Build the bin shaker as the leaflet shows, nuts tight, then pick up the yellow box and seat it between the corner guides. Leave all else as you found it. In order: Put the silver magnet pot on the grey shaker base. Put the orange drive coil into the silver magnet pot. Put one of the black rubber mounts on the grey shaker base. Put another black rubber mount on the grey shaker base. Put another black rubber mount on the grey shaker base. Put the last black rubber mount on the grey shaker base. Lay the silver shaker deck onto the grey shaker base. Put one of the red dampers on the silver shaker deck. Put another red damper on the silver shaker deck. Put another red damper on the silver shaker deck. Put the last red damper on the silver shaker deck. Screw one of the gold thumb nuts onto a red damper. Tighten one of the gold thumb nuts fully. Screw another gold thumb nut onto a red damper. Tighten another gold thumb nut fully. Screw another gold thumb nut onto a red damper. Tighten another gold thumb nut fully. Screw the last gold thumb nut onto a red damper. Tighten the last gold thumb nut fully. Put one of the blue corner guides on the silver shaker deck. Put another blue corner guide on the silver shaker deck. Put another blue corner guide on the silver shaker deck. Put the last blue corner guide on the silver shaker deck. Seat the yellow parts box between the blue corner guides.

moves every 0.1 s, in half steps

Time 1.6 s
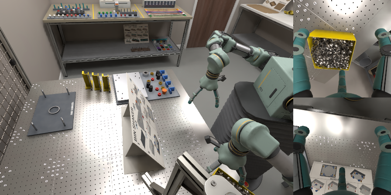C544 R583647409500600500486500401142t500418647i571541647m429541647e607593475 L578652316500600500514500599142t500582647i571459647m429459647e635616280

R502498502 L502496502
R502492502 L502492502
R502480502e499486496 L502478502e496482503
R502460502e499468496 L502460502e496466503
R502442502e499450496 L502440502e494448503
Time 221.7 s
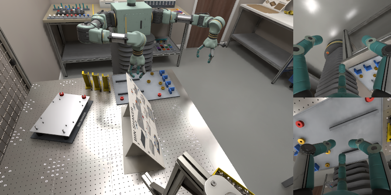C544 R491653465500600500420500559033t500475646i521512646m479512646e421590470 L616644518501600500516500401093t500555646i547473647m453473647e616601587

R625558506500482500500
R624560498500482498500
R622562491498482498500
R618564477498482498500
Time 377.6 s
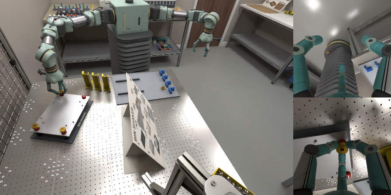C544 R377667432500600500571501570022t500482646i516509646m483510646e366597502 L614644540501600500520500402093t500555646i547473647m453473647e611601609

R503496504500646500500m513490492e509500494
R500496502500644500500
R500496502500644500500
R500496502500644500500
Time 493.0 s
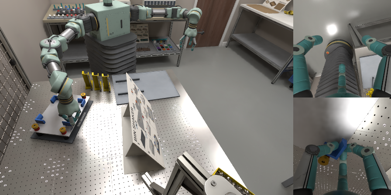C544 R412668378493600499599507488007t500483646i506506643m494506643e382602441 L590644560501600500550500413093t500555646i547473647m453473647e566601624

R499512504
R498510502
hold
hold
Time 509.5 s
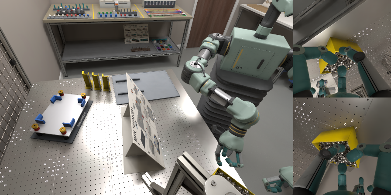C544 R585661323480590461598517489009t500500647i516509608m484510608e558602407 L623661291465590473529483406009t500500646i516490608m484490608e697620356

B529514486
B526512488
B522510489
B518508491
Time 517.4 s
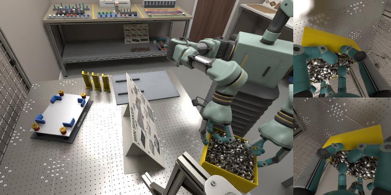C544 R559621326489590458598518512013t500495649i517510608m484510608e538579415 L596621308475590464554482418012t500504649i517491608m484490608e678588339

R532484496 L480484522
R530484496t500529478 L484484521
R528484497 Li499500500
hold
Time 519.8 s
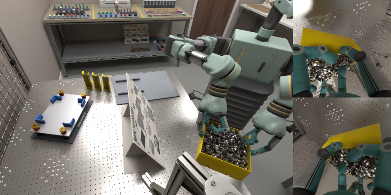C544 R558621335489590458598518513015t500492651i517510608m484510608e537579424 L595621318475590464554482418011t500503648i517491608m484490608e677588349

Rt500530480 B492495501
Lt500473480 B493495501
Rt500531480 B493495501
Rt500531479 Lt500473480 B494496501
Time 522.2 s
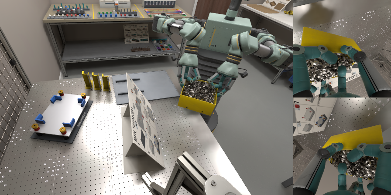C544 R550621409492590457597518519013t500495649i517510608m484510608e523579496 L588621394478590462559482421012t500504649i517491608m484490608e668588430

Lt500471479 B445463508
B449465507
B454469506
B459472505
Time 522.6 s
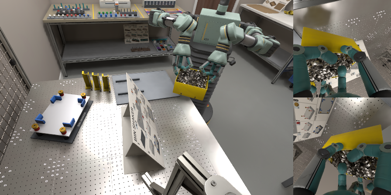C544 R547621433493590457596518521013t500495649i517510608m484510608e518579519 L585621419479590462561482423012t500504649i517491608m484490608e664588456

Lt500471478 B465477505
Rt500529479 B472481504
B479486503
Lt500471478 B486491502
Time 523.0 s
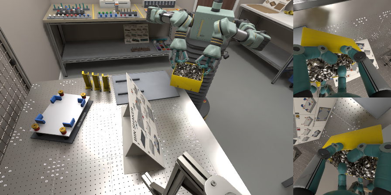C544 R545621446493590457596518522013t500495649i517510608m484510608e515580532 L583621433479590462562482423012t500504649i517491608m484490608e662588471

B494496501
B498494501
L482486514 B498487502
B495477504
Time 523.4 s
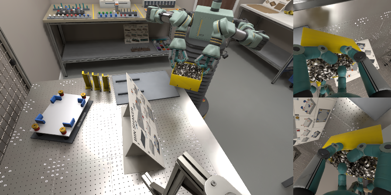C544 R544622447493590457596518523013t500495649i517510608m484510608e513580534 L583622434479590462562483424012t500503649i517491608m484490608e660588474

B493467505
Rt500529480 B491457506
B489449507
B487443508
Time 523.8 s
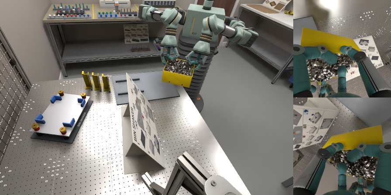C544 R531621456494590457595518524013t500494649i517510608m484510608e498579542 L570621443480590461563482425012t500503648i517491608m484490608e647587483

B487439510
B487436510
B486434510
B486434510
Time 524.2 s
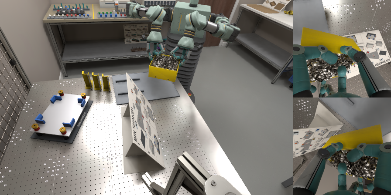C544 R514621465495590457595518527013t500494650i517510608m484510608e477579551 L553621453481590461565482426012t500503648i517491608m484490608e627588497

Rt500530479 B486435510
B487439509
B488445508
B490452507
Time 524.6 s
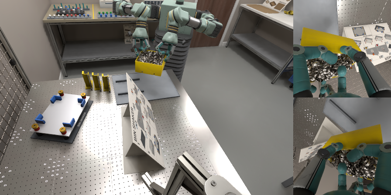C544 R491621476497590457594517529013t500494650i517510608m484510608e455579560 L530621466482590460567482428012t500503648i517491608m484490608e607588510

B491459506
B493468505
B495478504
Rt500530478 B498489502
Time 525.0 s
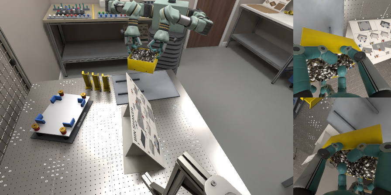C544 R481621481497590457594517531013t500494650i517510608m484510608e444579564 L521621471483590460568482429011t500503648i517491608m484490608e596588517

B501494501
B505491500
B511483500
B516473500
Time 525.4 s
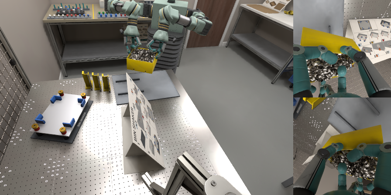C544 R480621481497590457593518531013t500495649i517510608m484510608e439579563 L520621471482590460569483430012t500503648i517491608m484490608e591588516

B521464501
B525457501
Rt500529479 B529451500
B532446501
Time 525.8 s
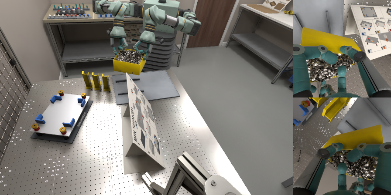C544 R457621474497590457593518531013t500495649i517510608m484510608e420580558 L497621464483590460569482430012t500503648i517491608m484490608e572588511

B534442501
B535440501
B536439501
B536439501
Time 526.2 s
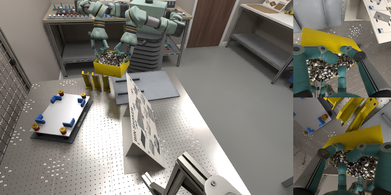C544 R431621465498590457593518532013t500495649i517510608m484510608e393579548 L471621456483590460569482430012t500503648i517491608m484490608e545588502

B534441501
B532445501
Rt500529480 B529450501
B526457500
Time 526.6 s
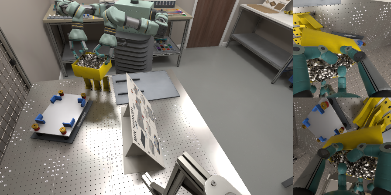C544 R405622457498590457593517532013t500495649i517510608m484510608e367579540 L445621447483590460569482430012t500503648i517491608m484490608e520587494

B521464500
B517472500
B511480501
B506490500
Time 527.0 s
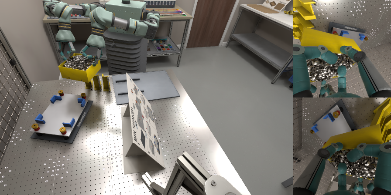C544 R391622452498590457593517532013t500494650i517510608m484510608e353579535 L431621443483590460569482430011t500503648i517491608m484490608e506587490

Rt500530479 B504494502
B510489505
B520477511
B530467515
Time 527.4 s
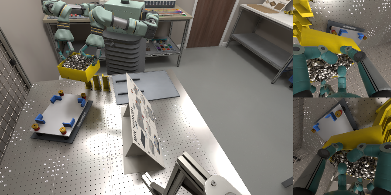C544 R391620450498590456592519533013t500494650i516510608m484510608e348579531 L431620441483590459571482431011t500503648i517491608m484490608e502587487

Rt500530478 B536459518
Lt500472479 B540455519
B540455519
B536460518
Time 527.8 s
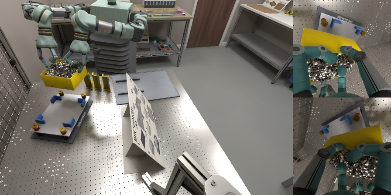C544 R374622432501590457591517538013t500494649i517510608m484510608e331580513 L414622425486590459574482435012t500503648i517491608m484490608e486588477

B529467515
B520476511
B511488506
hold
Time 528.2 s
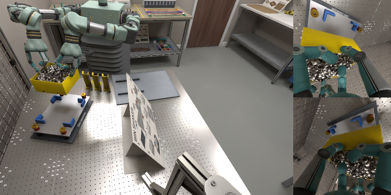C544 R368622422502590457589517541013t500495649i517510608m484510608e322579501 L409622417487590459576482438012t500503648i517491608m484490608e480587472

hold
hold
hold
hold
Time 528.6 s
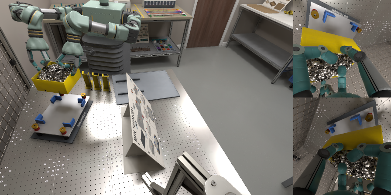C544 R370621423502590456589518541013t500495649i517510608m484510608e322579502 L411621418487590458576482438012t500503648i517491608m484490608e479587472

hold
hold
hold
hold
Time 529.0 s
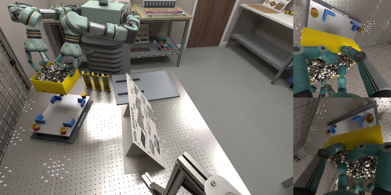C544 R369622423502590457589518541013t500495649i517510608m484510608e322579502 L409621417487590458576482438012t500503648i517491608m484490608e479588471

hold
hold
hold
hold
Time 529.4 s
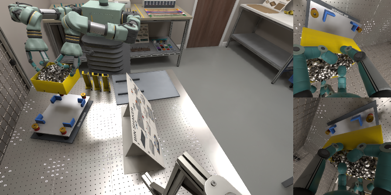C544 R369621423502590457589518541013t500495649i517510608m484510608e322579501 L410621417487590458576482438012t500503648i517491608m484490608e479587472

hold
hold
hold
hold
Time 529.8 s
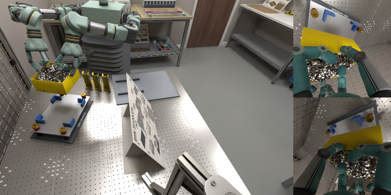C544 R369621423502590457589518541013t500495649i517510608m484510608e322579501 L410621417487590458576482438012t500503648i517491608m484490608e479587472

hold
hold
hold
hold
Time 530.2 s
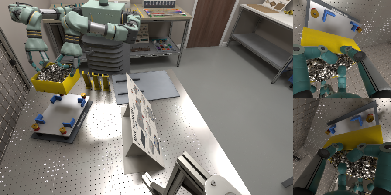C544 R369621423502590457589518541013t500495649i517510608m484510608e322579501 L410621417487590458576482438012t500503648i517491608m484490608e479587472

hold
hold
hold
hold
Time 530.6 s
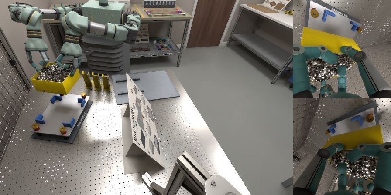C544 R369621423502590457589518541013t500495649i517510608m484510608e322579501 L410621417487590458576482438012t500503648i517491608m484490608e479587472

hold
Rt500529479
hold
hold
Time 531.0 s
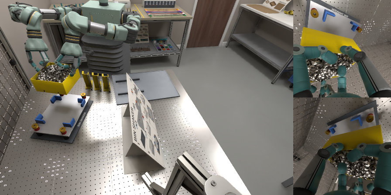C544 R369621423502590457589518541013t500495649i517510608m484510608e322579501 L410621417487590458576482438012t500503648i517491608m484490608e479587472

hold
hold
hold
R531492492 L480492500
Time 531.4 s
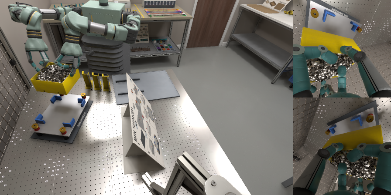C544 R369621423502590457589518541013t500495649i517510608m484510608e322579501 L410621417487590458576482438012t500503648i517491608m484490608e479588472

R532502475 L480504483
R532524457499492496500 L481524467
R534546446 L481546457500504502500
R536562444 L483562454e461534499
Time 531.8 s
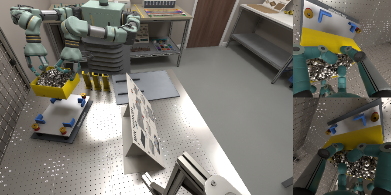C544 R369626417503590457589517542013t500495649i517510608m484510608e326583498 L410626411487590459576482438011t500503648i517491608m484490608e476591471

R536570446t500529479 L481570455
R535568448497494496500 L482568459
R536562452 L481562463
R533546461t500529479 L480546471
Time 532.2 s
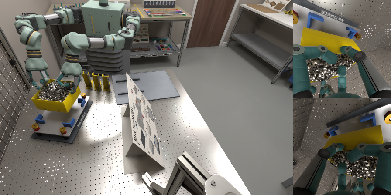C544 R370640407503591458589517542012t500496649i517510608m484510608e332592493 L411640402488591459576482438011t500503648i517491608m484490608e472597471

R535528471 L480528479
R533508483 L476508492499504504500
hold
L474486513t500473480
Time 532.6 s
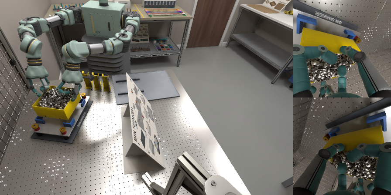C544 R370646402503591458589517542011t500497648i517510608m484510608e336595491 L411646397488591459576482438011t500502648i517491608m484490608e469600471

L474484515
hold
hold
R531498502499492496500 L472498514t500474480
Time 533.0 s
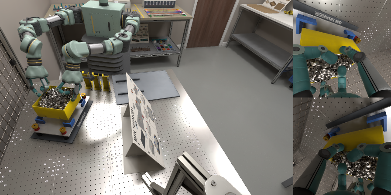C544 R370646402503590457589517542011t500497648i517510608m484510608e336595491 L412646397489591459577482438010t500502648i517491608m484490608e469601471

R531510500 L472510512499504504500
R531520502 L472518514
R533520504 L472520514
R533516504 L472518514
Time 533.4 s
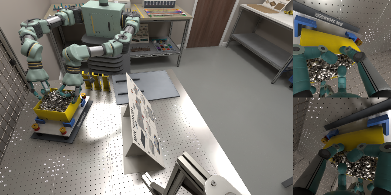C544 R370651401504591458589517543011t500497648i517510608m484510608e336598491 L411650397489591459577482439010t500502648i517491608m484490608e468603471

R534516506 L474516515
R534510506 L474512515
R534508506 L474508515
R534504506 L472502514t500474481
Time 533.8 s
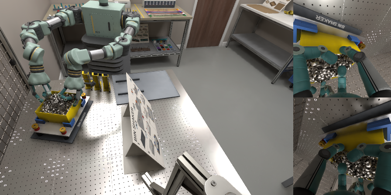C544 R370655401504591458589517543011t500498648i517510608m484510608e336601491 L411655397489591459577482439010t500501648i517491608m484490608e469606471

R534502506 L472500514
R534502508
L472498514
R534502506499494496500 Lt500475481
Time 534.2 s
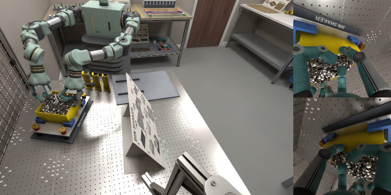C544 R370656401504590457589517543010t500498647i517510608m484510608e336602491 L412656397489590458577481439010t500501647i517491608m484490608e468607471

hold
hold
R534500508
Rt500525482
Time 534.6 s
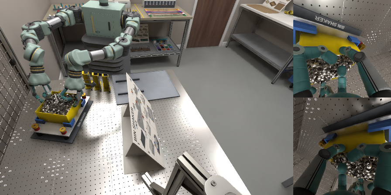C544 R370656401504590456588517543010t500499647i517510608m484510608e336602491 L412656396489590458577481439010t500500647i517491608m484490608e468607471

L470496516
hold
R534496508 L470492516t500476482
R534482510t500524483 L470478516
R536468509501496496500 L470464516
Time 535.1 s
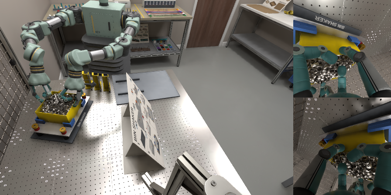C544 R370656401504590457588517543010t500499647i517510608m484510608e336602491 L412656397489590458577481439010t500501647i517491608m484490608e469607471

R534452510 L471448518
R534440510 L473436517t500476482
R535430512 L473430519499508504500
R535434512 L475436519
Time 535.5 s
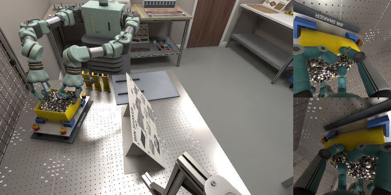C544 R370650402504590457589517543011t500497648i517510608m484510608e336598491 L411650397489590459577482439010t500501647i517491608m484490608e469603471

R534450508 L475450517
L474466515t500476483
hold
R534482506
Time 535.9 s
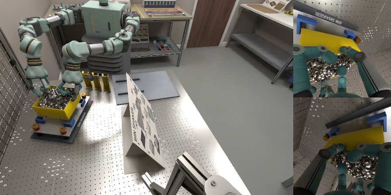C544 R370646402504590457589516543011t500497648i517510608m484510608e336596491 L412646397488591459576482438010t500501648i517491608m484490608e469600471

Rt500526481
hold
hold
hold
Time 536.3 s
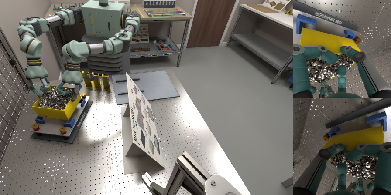C544 R370646402504590457589516543011t500497648i517510608m484510608e336596491 L412646397488591459576482438011t500502648i517491608m484490608e469600471

Lt500474481
hold
hold
hold
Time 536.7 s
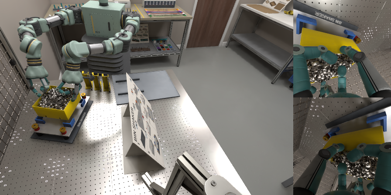C544 R370646402504590457589516543011t500497648i517510608m484510608e336596491 L412646397488591459576482438011t500502648i517491608m484490608e469600471

hold
R531492502 L472492514499504504500t500474480
R529502501497492496500 L470500514499502504500
R529512501 L470512514
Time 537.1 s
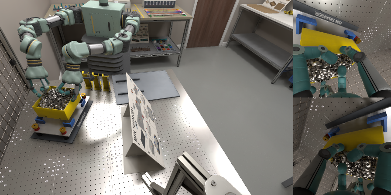C544 R370647402504590457589517543011t500497648i517510608m484510608e336596491 L411647397489591459577482439011t500502648i517491608m484490608e469601471

R531516502 L470516514t500474480
R533518504t500527480 L472520516499504504500
R534518506 L472518516
R534514506 L474514515
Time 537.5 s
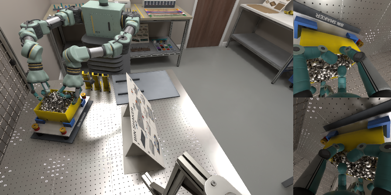C544 R369653401504590457588517544011t500497648i517510608m484510608e336600491 L411652397489591459577482439010t500501648i517491608m484490608e468604471

R534510506 L472510516
R534508508499494496500 L473510517
R534508510 L473510519
L472496516
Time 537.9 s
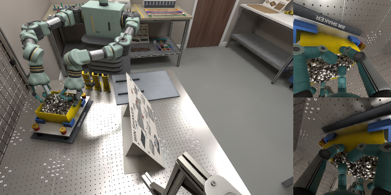C544 R369656401504590457588517544010t500498648i517510608m484510608e336602491 L411656397489590459577481440010t500501647i517491608m484490608e469607471

R534500506 Lt500475481
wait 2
Rt500525482
hold
Rt500524482
hold
R536492507 L470490514t500476482
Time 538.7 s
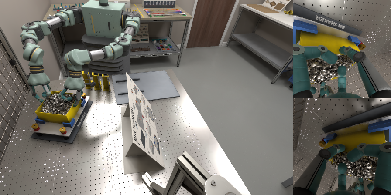C544 R369656401504590457588517544010t500499647i517510608m484510608e336602491 L411656397489590458577481440010t500501647i517491608m484490608e469607471

R536478509t500524483 L470476516
R536464509 L472462516501506504500
R536450509499496496500t500524483 L472446516501508504500
R536438509 L474434515499508504500
